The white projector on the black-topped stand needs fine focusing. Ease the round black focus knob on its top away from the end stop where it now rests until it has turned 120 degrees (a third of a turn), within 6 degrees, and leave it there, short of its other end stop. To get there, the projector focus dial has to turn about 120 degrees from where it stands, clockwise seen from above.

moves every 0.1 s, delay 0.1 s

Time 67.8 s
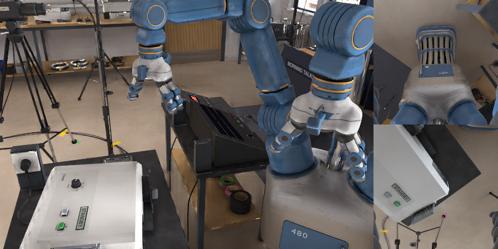C527 R479588454500600500587500450115t500428616i515570617m485570617e544540495 L559581375500600500413500549115t500572616i515429617m485429617e625544410

hold
R496502502t500505500i500494500m500494500
R490506505499500501500t500511500i500488500m500488500
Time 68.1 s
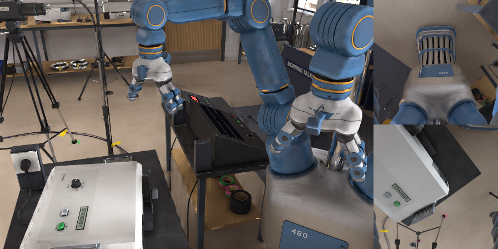C527 R478588454500600500587500450115t500428616i515570617m485570617e544540495 L559581375500600500413500549115t500572616i515429617m485429617e625544410

R480513509499499501500t500511500i500489500m500489500
R471519513498498501500t500510499i500490499m500490499
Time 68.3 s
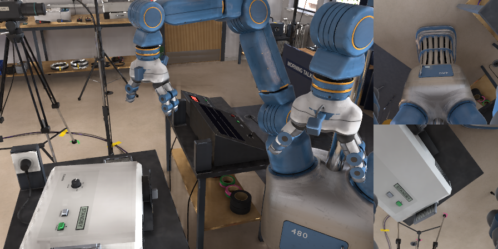C527 R476590456499600499587500450104t500435617i515562618m485562618e543540495 L559581375500600500413500549115t500572616i515429617m485429617e625544410

R465523515498499502500t500510499i500490499m500490499
R463525516498499503500t500511500i500489500m500489500
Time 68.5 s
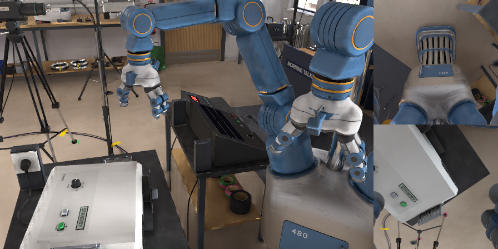C527 R468595459499600498588500452093t500441616i515557618m485557618e540541493 L559581375500600500413500549115t500572616i515429617m485429617e625544410

R463527517498498503500t500511500i500488500m500488500
R463528517497498502500t500512500i500489500m500489500
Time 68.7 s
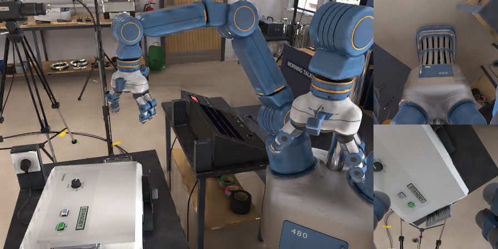C527 R460600462497600496588501453081t500447616i515551617m485551617e536543492 L559581375500600500413500549115t500572616i515429617m485429617e625544410

R463528516497499502500t500503500i500498500m500498500
R464529516498499503500t500509499i500493499m500493499
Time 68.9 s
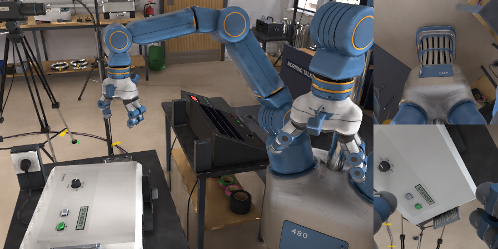C527 R452607466496600494589501454068t500453616i515545618m485545618e530547490 L559581375500600500413500549115t500572616i515429617m485429617e625544410

R465530516498498503500t500503500i500497500m500497500
R466531515497498503500t500506499i500495499m500495499
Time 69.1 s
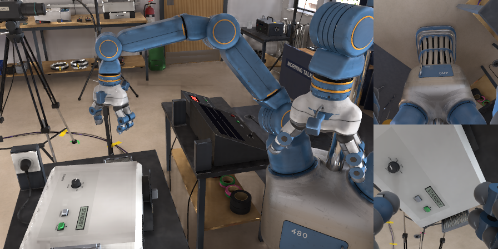C527 R444613469494600492589502455064t500456616i515543617m485543617e524551489 L559581375500600500413500549115t500572616i515429617m485429617e625544410

R466533515497499503500t500512498i500489499m500489499
R467534514498499503500t500499500i500500501m500500501
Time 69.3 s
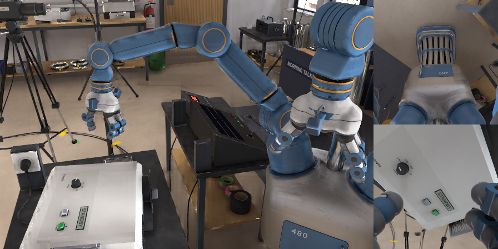C527 R436620472493599490590502456059t500459616i515541617m485541617e518556488 L559581375500600500413500549115t500572616i515429617m485429617e625544410

R469535513498498503500t500497501i500502501m500502501
R471536513498498503500t500494501
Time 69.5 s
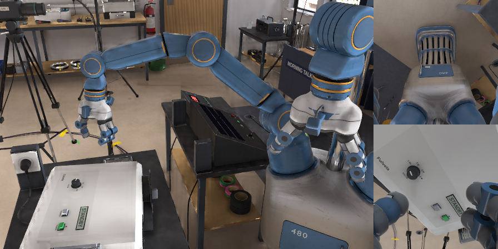C527 R429628475491599489590503457053t500462615i515538617m485538617e512563488 L559581375500600500413500549115t500572616i515429617m485429617e625544410

R475534511498499502500
R480530509498499502500
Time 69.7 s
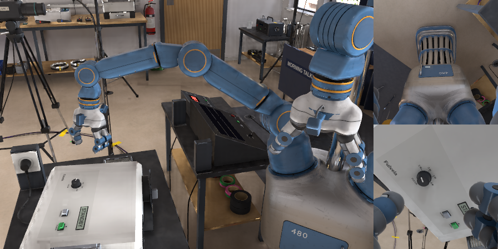C527 R423636478490599487591504458059t500458616i515540618m485540618e506570489 L559581375500600500413500549115t500572616i515429617m485429617e625544410

R486522506498499502500
R492514504
